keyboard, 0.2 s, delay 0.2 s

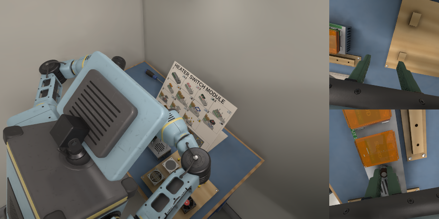R -23 913 588, -2 100 1, 78 1 62, 14. L -192 846 790, 1 100 0, -62 1 78, 55. Base. Camera 973, 3 76 64, 100 -4 0

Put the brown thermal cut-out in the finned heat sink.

R> f3 z10
